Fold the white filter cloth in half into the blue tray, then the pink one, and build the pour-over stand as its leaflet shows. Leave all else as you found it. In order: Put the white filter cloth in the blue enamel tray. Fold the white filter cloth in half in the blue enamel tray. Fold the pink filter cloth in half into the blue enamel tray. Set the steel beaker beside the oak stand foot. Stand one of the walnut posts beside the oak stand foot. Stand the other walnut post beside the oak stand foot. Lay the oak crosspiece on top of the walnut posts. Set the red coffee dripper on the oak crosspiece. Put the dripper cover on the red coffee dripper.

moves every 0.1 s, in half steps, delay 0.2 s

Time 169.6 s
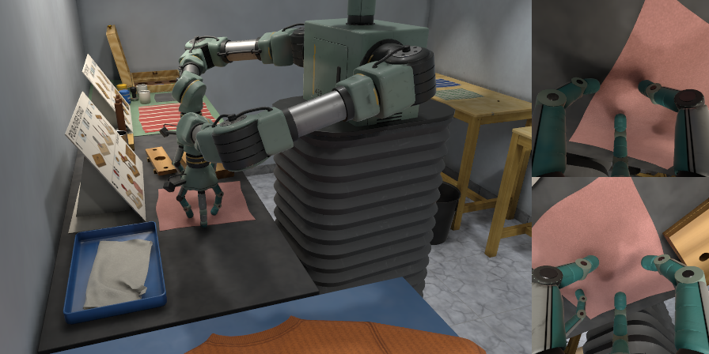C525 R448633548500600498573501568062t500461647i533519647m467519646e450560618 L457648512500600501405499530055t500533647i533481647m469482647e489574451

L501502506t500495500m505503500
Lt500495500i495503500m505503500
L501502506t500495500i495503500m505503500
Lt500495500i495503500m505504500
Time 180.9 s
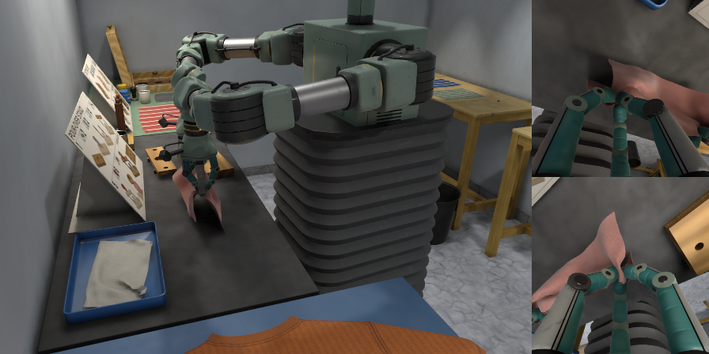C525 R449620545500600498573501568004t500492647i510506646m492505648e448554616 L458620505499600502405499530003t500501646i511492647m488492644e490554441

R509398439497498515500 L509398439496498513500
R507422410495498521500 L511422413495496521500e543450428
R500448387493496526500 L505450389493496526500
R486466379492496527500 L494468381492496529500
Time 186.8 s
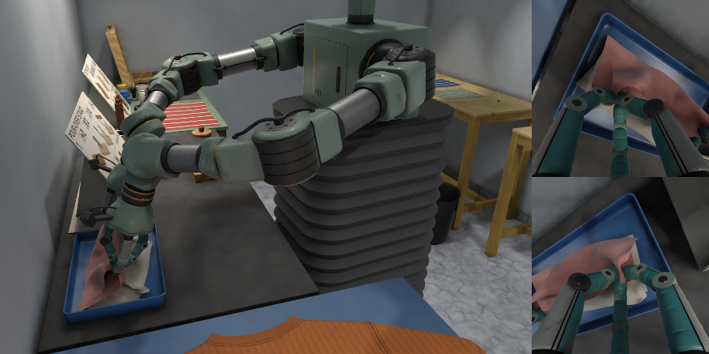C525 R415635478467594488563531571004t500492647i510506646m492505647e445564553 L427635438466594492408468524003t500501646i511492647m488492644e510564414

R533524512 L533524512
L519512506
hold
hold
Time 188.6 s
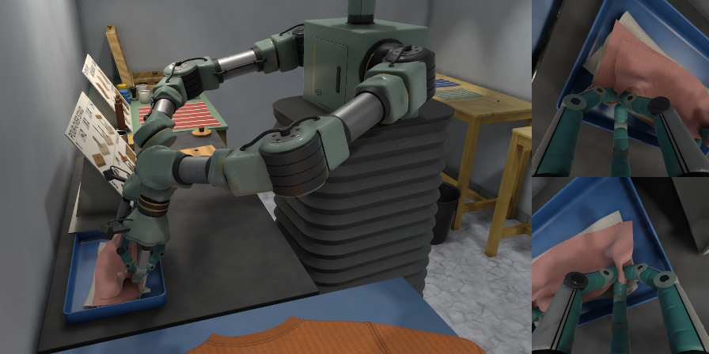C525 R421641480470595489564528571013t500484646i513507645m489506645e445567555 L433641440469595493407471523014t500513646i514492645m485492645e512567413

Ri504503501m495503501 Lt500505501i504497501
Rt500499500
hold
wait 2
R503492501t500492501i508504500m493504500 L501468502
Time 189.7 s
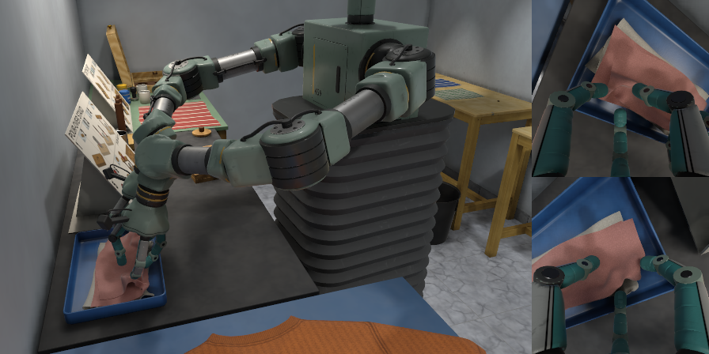C525 R421639480470595489564528571070t500456647i537521647m463521647e445566555 L434631439469595493407472523036t500526647i523487647m477487647e515559409

R503462501 L630424450502500486500
R502460504 L636430449503500485500
R501456502500500496500 L636432449503500485500
R501454502503500492500 L638434448503500485500
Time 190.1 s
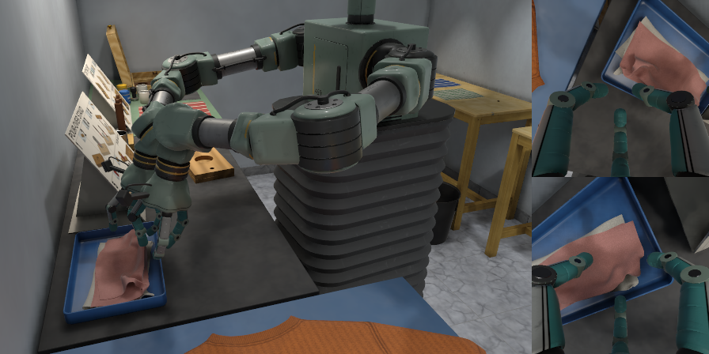C525 R421633480470595489564528571078t500453647i540523647m460523647e444562555 L452617432475597494406477523036t500526647i523487647m478487647e529550398

R501456502505500484500 L638434448503500485500
R499460503508500480500 L638436448503500485500
R499468503509500477500 L638436448503500485500
R498474501509500477500 L638436448503500485500
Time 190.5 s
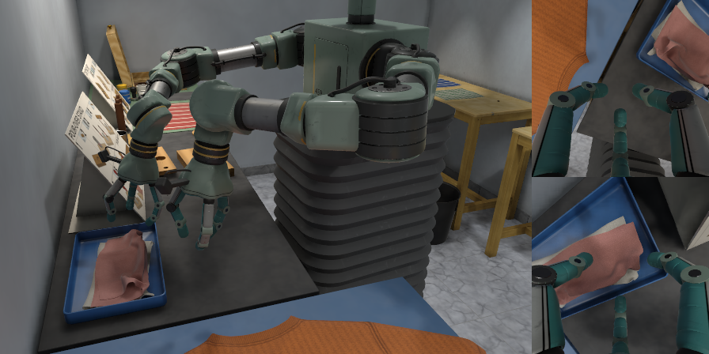C525 R421627480475596491566524572078t500453647i541523647m459523647e444557554 L474606424482598496404483523036t500526647i523486647m478487647e549543391

R498478501509500477500 L638436448502500483500
R499482503507500478500 L639436450502500483500
R499484503506500481500 L637436451503500485500
R501486502505500484500 L631438452503500485500
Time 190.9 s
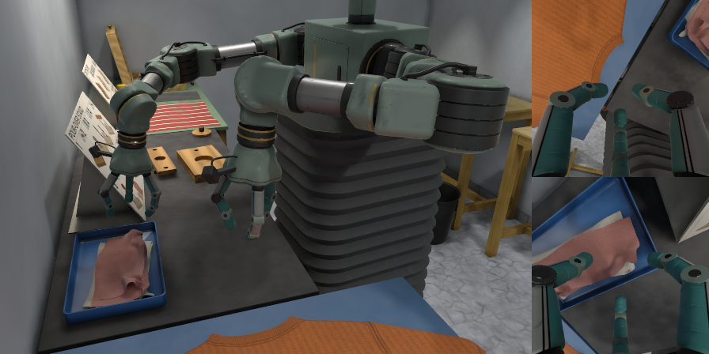C525 R421623480488599496568511573078t500453647i541523647m459523647e445555550 L497596415490599498403491523036t500526647i523486647m478487647e570540388

R501486502504500487500 L615444458502500487500
R501488502504500487500 L597454465502500487500
L563470478
hold
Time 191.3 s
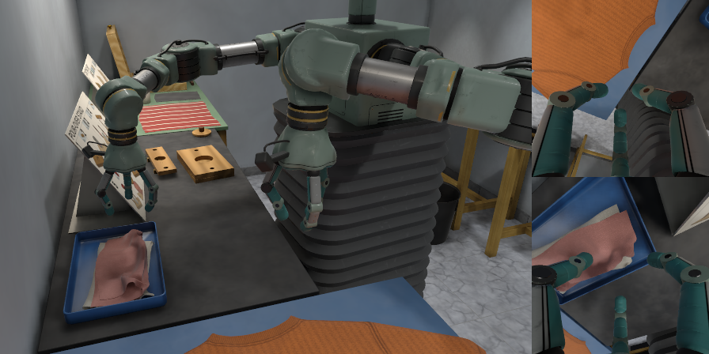C525 R421621480497600499569503573078t500453647i541523647m459523647e446553547 L518587407497600499403497523036t500526647i523486647m478487647e588541389

hold
hold
hold
hold
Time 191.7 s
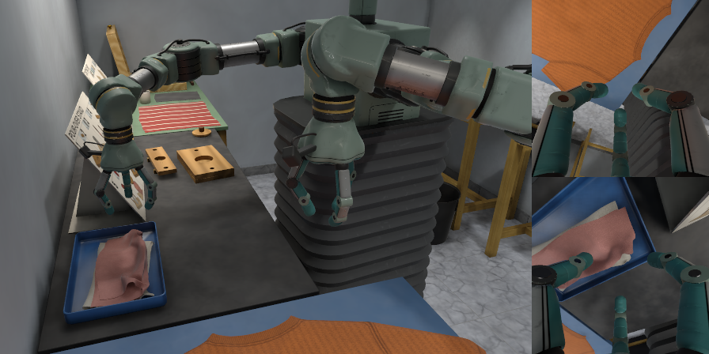C525 R421620480500600500568500573078t500453647i541523647m459523647e447553545 L523585405500600500403500523036t500526647i523486647m478487647e590541389

hold
hold
B499496502
B496490505
B493481509
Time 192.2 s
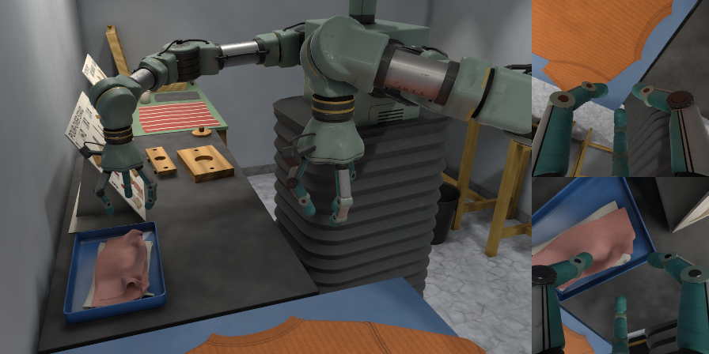C525 R421620480500600500568500573078t500453647i541523647m459523647e447553546 L524585405500600500403500522036t500526647i523486647m478487647e590541389

B490474513
B487466516
B484459520
B482452523
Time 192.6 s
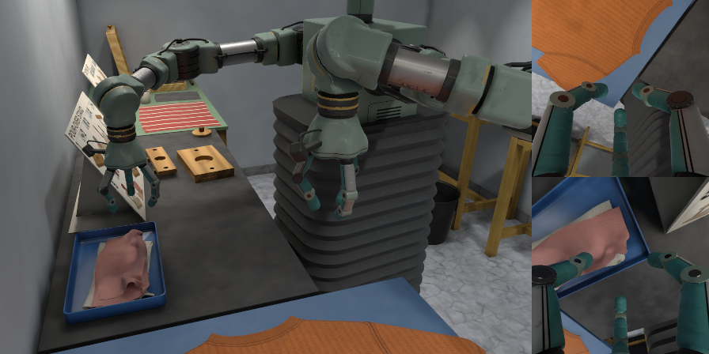C525 R422620485500600500566500575078t500453647i541523647m459523647e446553553 L527585414500600500402500519036t500526647i523486647m478487647e595541400

B481446526
B479441528
B477436531
B476432533
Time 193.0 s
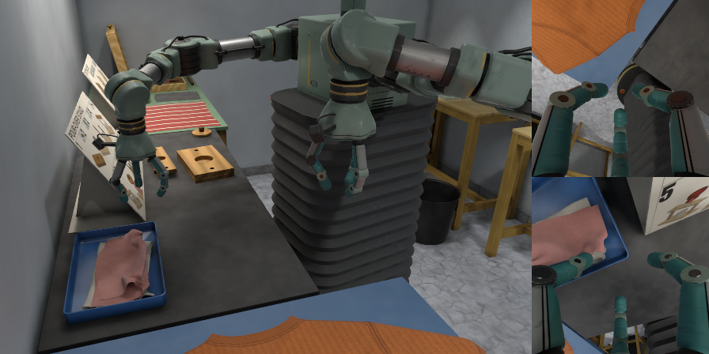C525 R425620498500600500561500580078t500453647i541523647m459523647e443553566 L535585433500600500401500512036t500526647i523486647m478487647e602541425

B475429534
B474427535
B474426535
B474426535
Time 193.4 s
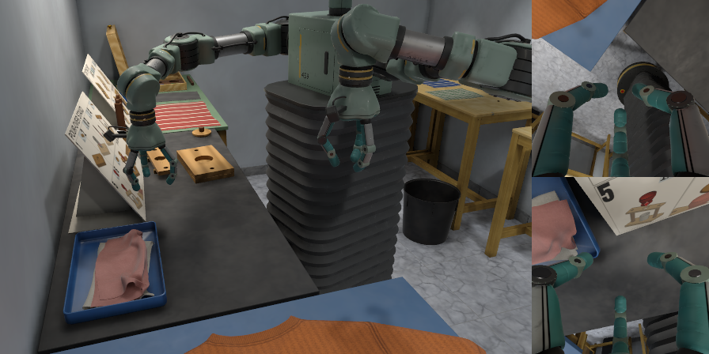C525 R426620515500600500553500585078t500453647i541523647m459523647e439553584 L542585461500600500400500503036t500526647i523486647m478487647e610541459

B475427535
B475429535
B476432533
B476435531
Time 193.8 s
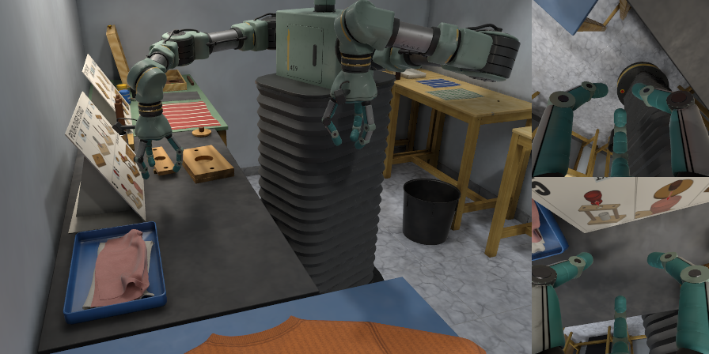C525 R427620532500600500544500590078t500453647i541523647m459523647e432553602 L547585490500600500400500493036t500526647i523486647m478487647e615541494

B478439529
B480444527
B482450524
L500498500 B484457521
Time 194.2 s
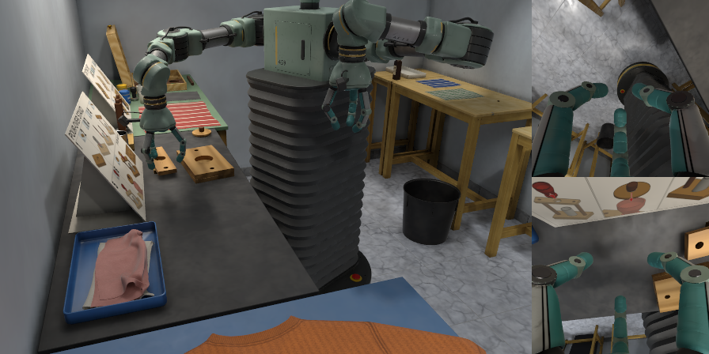C525 R426620547500600500537500593078t500453647i541523647m459523647e426553618 L549584515500600500401500485036t500526647i523486647m478487647e617541525

B487464518
B489471514
R503498501 B492478510
B495487506
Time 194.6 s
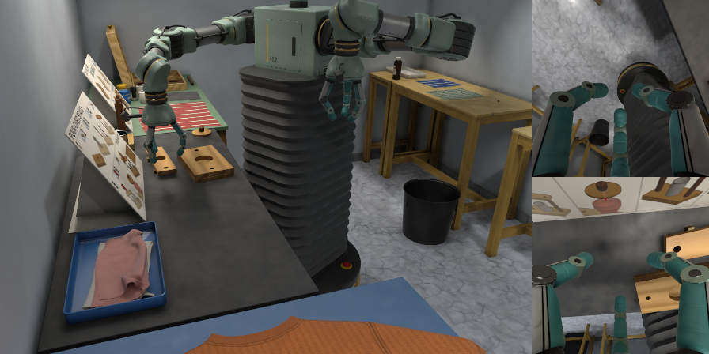C525 R424620557500600500532500595078t500453647i541523647m459523647e421553627 L549584531500600500402500480036t500526647i523486647m478487647e616541544

hold
hold
hold
hold
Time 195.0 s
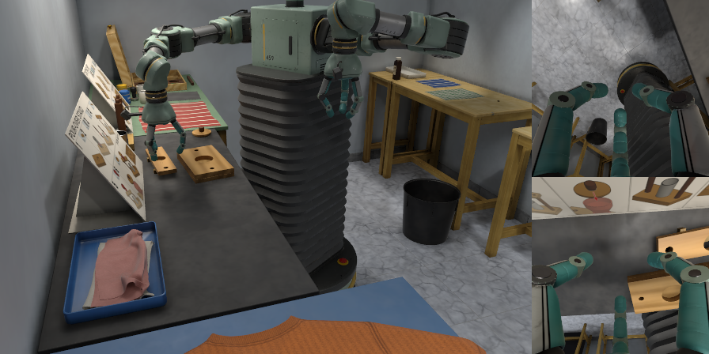C525 R424620559500600500531500595078t500453647i541523647m459523647e420553629 L548585534500600500402500479036t500526647i523486647m478487647e616541548

hold
hold
hold
hold
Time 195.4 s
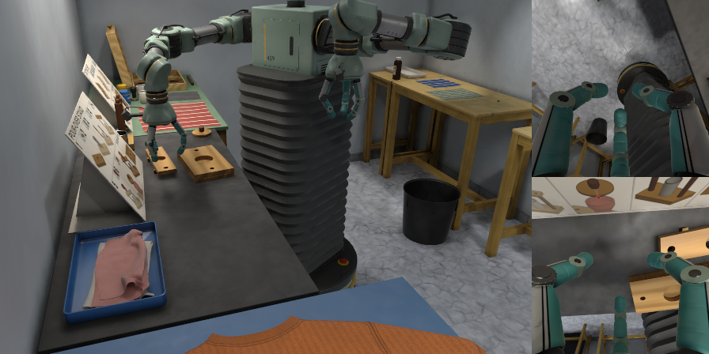C525 R424620558500600500531500595078t500453647i541523647m459523647e419553629 L549585534500600500402500479036t500526647i523486647m478487647e616541548

hold
hold
hold
hold
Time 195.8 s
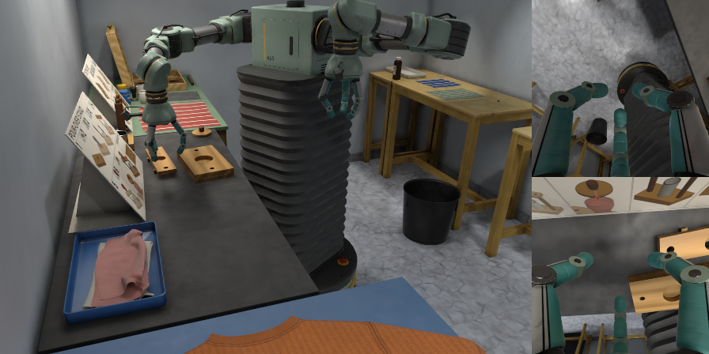C525 R424620558500600500531500595078t500453647i541523647m459523647e419553629 L549585534500600500402500479036t500526647i523486647m478487647e616541548

R500494509
R502480530500502500500
R506462558500504500500
R504442593500508500500
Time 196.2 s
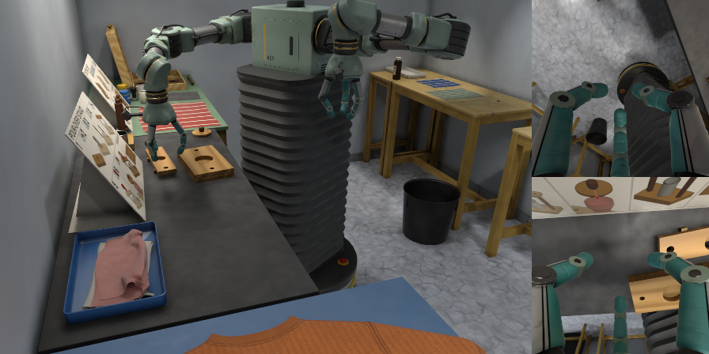C525 R424620559500600500531500595078t500453647i541523647m459523647e418553630 L549585534500600500402500479036t500526647i523486647m478487647e616541548

R500426617500510500500
R492416631500512500500
R481410636500514500500
R469408634502514499500
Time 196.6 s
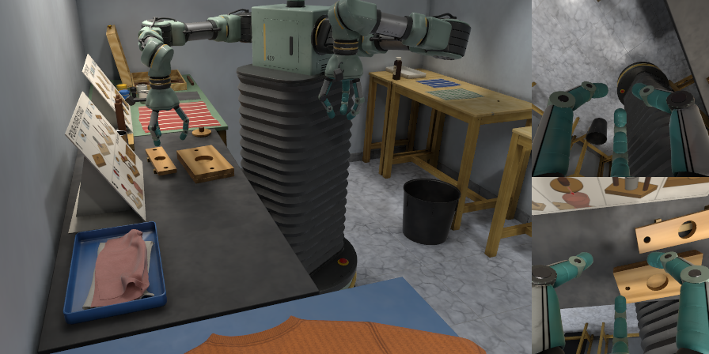C525 R424610575500600499536501593078t500453647i541523647m459523647e406546644 L549585534500600500402500479036t500526647i523486647m478487647e616541548

R452406629502514499500
R434408620502512499500
R416412612502512499500
R397418597502512499500
